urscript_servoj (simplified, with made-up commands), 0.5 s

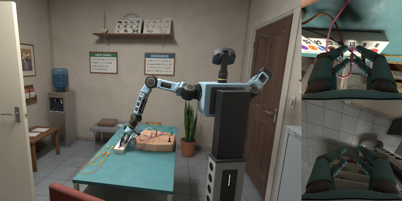R joints -37 132 9 124 -81 48 50, 372 -320 191, -2 -10 -99, -100 0 2, 24, tips 18 -20 131, 19 20 131, -19 20 131, -19 -20 131. L joints -53 121 -40 92 -28 -12 130, 239 691 74, 17 42 -89, -97 25 -7, 17, tips 18 17 131, 19 -17 131, -19 -11 131, -19 11 130. Torso joints 827. Base. Camera -1241 672 693, 97 -12 -19, -12 -99 2
right: servoj([-0.6542, 2.3109, 0.1526, 2.1678, -1.4204, 0.8450, 0.8673])
right: rq_move(201)
right: set_thumb([0.018, -0.020, 0.131])
right: set_index([0.019, 0.020, 0.131])
right: set_middle([-0.019, 0.020, 0.131])
right: set_ring([-0.019, -0.020, 0.131])
left: servoj([-0.9304, 2.1142, -0.6942, 1.5988, -0.4873, -0.2119, 2.2751])
left: rq_move(216)
left: set_thumb([0.018, 0.017, 0.131])
left: set_index([0.019, -0.017, 0.131])
left: set_middle([-0.019, -0.011, 0.131])
left: set_ring([-0.019, 0.011, 0.130])
set_torso([0.827])
set_base([0.000, 0.000, 0.0000])

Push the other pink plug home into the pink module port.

right: rq_move(202)
left: servoj([-0.9703, 2.1082, -0.6630, 1.5919, -0.4688, -0.2247, 2.2640])
left: set_thumb([0.018, 0.016, 0.131])
left: set_index([0.019, -0.017, 0.132])
left: set_middle([-0.019, 0.003, 0.125])
left: set_ring([-0.019, -0.002, 0.125])
set_base([0.000, 0.000, -0.0001])
